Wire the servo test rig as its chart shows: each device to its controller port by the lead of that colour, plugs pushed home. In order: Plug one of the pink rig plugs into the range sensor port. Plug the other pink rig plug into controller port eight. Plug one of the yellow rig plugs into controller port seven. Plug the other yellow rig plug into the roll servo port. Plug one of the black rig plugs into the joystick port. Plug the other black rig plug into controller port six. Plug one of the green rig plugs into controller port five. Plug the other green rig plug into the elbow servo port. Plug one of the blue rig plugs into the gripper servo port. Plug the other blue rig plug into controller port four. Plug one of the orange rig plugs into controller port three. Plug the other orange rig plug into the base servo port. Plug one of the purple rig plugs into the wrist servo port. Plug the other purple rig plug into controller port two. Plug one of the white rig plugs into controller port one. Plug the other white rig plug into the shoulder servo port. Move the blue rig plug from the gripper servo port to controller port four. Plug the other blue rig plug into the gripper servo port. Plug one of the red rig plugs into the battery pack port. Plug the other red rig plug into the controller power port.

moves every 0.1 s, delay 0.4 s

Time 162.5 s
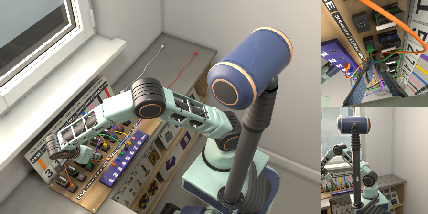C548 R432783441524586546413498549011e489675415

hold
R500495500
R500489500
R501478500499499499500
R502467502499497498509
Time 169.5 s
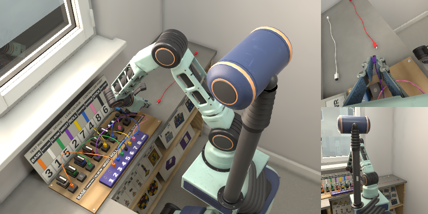C548 R481782511538574555570516431011e505662454

R493473482510525518500
R491480477510525518500
R489487472509525517500
R487494466508526517500
R485498462508527517500
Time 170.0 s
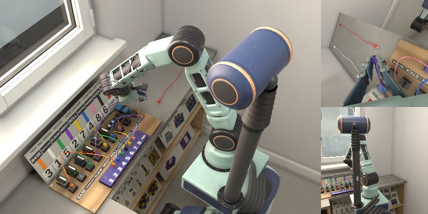C548 R478763504536577553522548415011e517653446

R484500460509527517500
R485500460508527517500
R485500461508527517500
R485500461508526517500
R485500461508526517500
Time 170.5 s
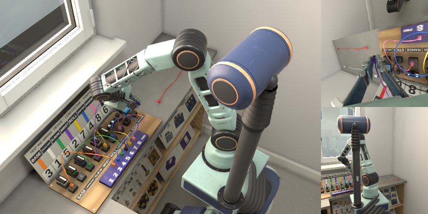C548 R471758486535580549464560429011e519651440

R485500460508527517500
R485500460509527517500
R485500462509526517500
R485500462508526518500
R485500461508527518500
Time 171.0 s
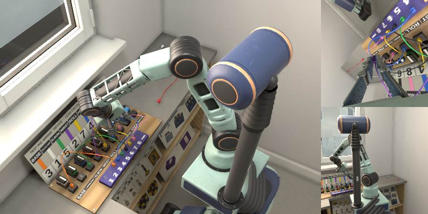C548 R463758464532583545419549468011e515652433

R485501461508526517500
R485503463507525516500
R487509468506520513500
R490516473505516510500
R492526480503510507500
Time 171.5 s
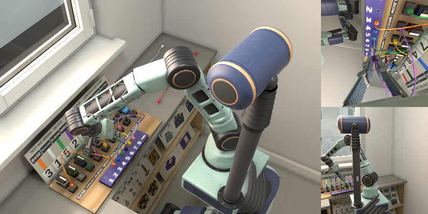C548 R454758442528585544404520520011e512655425

R494532486501504504500
R496532490500501501500
R497528492
R498521495
R499512497
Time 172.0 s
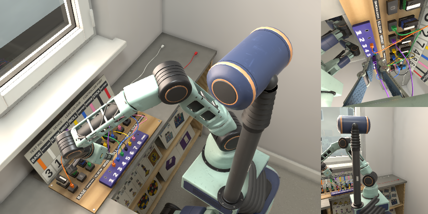C548 R448767428525586545413499549011e506660416

R500505499
hold
R500500500
hold
hold
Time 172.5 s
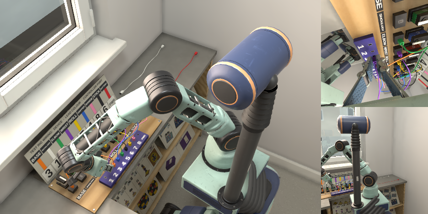C548 R447778424524586545413499549011e499666412

hold
hold
hold
R499503498500500501500
R499507496
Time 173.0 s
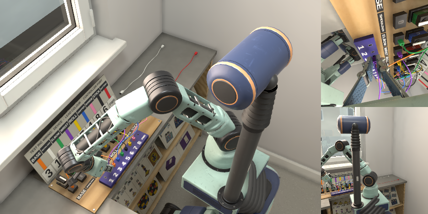C548 R447778424524586545413499549011e499666412

R499508497
R499507499
R500507500
R500507500
R500506500
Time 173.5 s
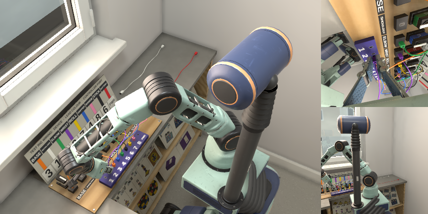C548 R447780423524586545413498549011e499666412

hold
hold
hold
R500506501
R500508501
